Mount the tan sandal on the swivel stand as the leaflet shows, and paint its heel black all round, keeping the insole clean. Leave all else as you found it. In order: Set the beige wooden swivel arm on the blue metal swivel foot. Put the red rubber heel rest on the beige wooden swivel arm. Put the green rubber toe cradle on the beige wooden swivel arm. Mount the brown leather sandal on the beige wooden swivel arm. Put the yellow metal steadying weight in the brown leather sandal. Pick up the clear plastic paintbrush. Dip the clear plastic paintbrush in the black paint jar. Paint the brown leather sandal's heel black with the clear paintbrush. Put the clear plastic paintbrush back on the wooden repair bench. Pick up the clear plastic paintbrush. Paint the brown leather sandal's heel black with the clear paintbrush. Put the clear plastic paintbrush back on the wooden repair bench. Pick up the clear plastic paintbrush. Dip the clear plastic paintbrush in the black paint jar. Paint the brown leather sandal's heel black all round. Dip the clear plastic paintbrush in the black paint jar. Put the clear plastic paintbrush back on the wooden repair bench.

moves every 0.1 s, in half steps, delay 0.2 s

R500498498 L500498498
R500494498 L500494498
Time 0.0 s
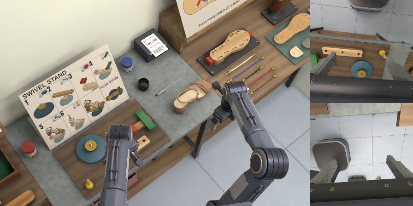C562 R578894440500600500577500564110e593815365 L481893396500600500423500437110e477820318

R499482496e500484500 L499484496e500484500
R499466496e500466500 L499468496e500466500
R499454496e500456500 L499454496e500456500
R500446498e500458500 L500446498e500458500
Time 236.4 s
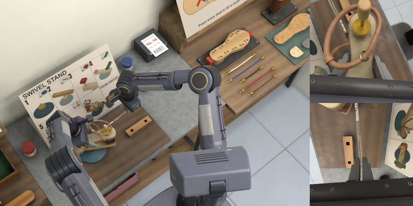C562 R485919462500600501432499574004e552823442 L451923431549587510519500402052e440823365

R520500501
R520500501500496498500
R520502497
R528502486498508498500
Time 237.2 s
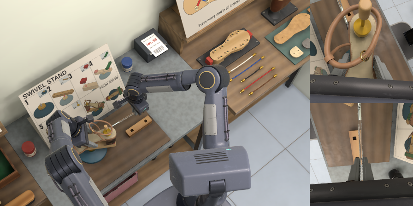C562 R493919459500600501441499581005e558819440 L452923430549586509518500402052e440823365

R479492550498478498500
R474494544498468498500
R501498492
R520498459502510502500
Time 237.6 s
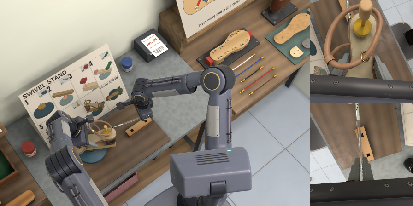C562 R497919457500600500455500589004e560817439 L452923430549587510519500402052e440823365

R525498454500524500500
R527498447498534498500
R525500440498540498500
R524500432500546500500
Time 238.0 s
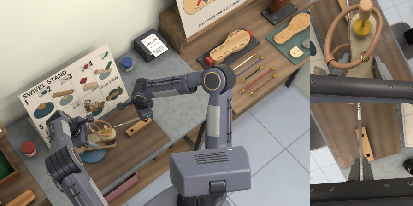C562 R499919453500600501460499592005e561814437 L452923430549587509518500402052e440823365

R519500426500548500500
R512498419498552498500
R504500417498552498500
R491500410498556502500
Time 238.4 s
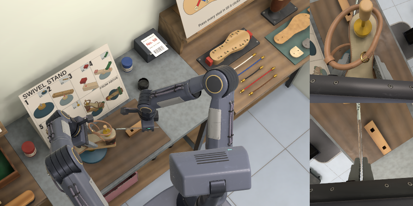C562 R503919440500600501494499600005e561807431 L451923430549587509518500402052e440823366

R484500409498558502500e464484477
R474500411498562500500e454488477
R463500413498562500500e442492474
R447500415498564500500
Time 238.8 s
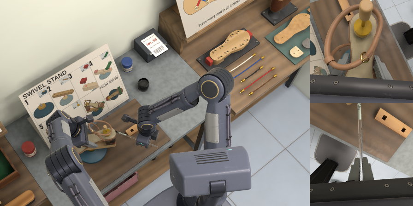C562 R503919424500600501537499593005e555802425 L451923430549587509518500402052e440823366

R441500420498566500500
R476500445500538502500
R521498477500500502500
R525496492498464502500
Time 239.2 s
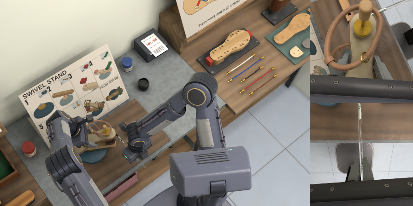C562 R493919407502600500577499564005e541800418 L451923430549587509519500402052e440823366

R506498499500444500500
R486498526500434500500
R483496559500434500500
R496496569500458500500
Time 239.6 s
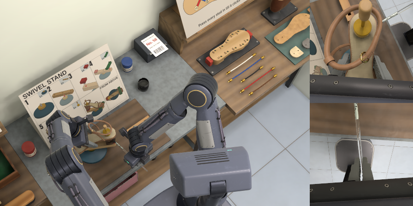C562 R495919404501600500564500577004e543800418 L451923430549587509519500402052e440823366

R513498557500482500500
R517500532
R513500516
R513500506
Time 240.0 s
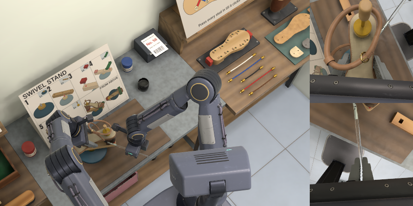C562 R494919416501600499534501594004e547803424 L451923431549587510520500402052e440823366

R515500504
R516500502
R517500504
R517500504
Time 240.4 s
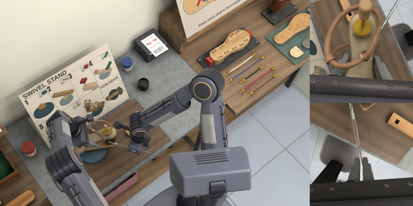C562 R496919418501600499533501594006e549803425 L452923431549586510520500402052e440823366

R517500506502504500500
R520500523502490502500
R523500547502472502500e535510519
R523500571502454502500
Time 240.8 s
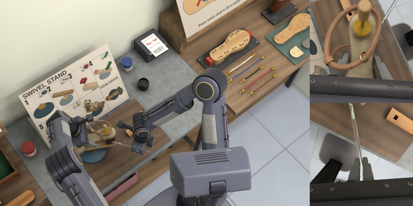C562 R499919418501600499533500594005e551802424 L451923431549587510521500402052e440823366

R518500578502446500500
R508496511502482500500
R499492437502526500500
R494490446502534500500
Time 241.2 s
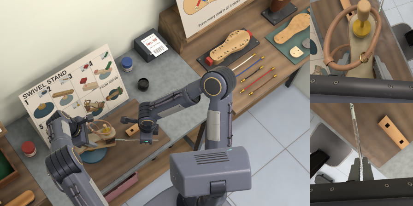C562 R504919431500600499501501600005e559806429 L451923431549587510521500402052e440823366

R499496506
R505500544498490500500
R505500550500476502500
R506500554502466500500
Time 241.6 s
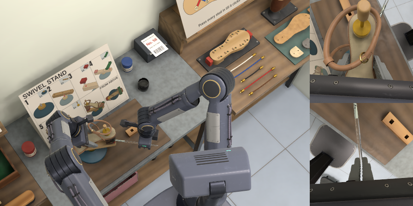C562 R503918425501600500513500599004e557803427 L451923431549587510520500402052e440823366

R503500562502460500500
R496500569502456500500
R489500574502452502500
R479500578502448502500
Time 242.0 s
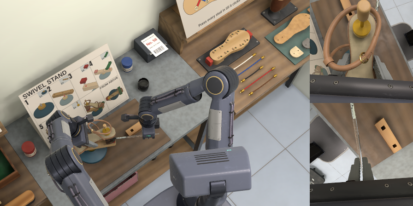C562 R504919436501600499487501599005e561807431 L451923431549587510521500402052e440823366

R473500577502446502500
R463500574502444500500e490550538
R452500574502442500500
R439500568502440502500
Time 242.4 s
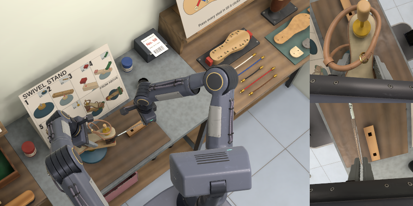C562 R500919451500600500449501586005e562814437 L451923431549587510521500402052e440823365

R430498561500438502500
R419498553502434502500
R413500543501434504500
R459500535500462502500
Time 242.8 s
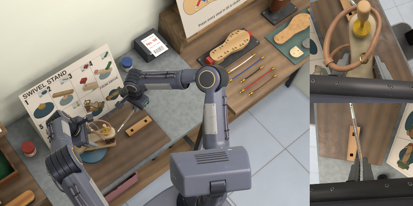C562 R490919466501600500416501555005e556825444 L451923431549587510520500402052e440823365

R514500528500500500500
R548504523493544483500
R554510522482572462500
R517510508475570457500
